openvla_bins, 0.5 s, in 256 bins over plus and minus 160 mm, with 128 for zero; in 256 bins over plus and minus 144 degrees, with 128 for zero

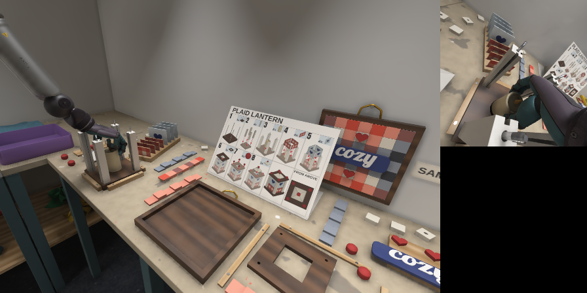R -420 27 802, 0 92 40, 77 -26 58, 43, tips 15 15 125, 25 73 125, 6 73 125, -10 43 56, -22 42 51. Base. Camera 466, 4 -91 -41

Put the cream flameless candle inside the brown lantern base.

128 134 130 128 128 128 75 128 128 128 127 128 128 128 128 128 128 128 128 128 128 128 128 128 128
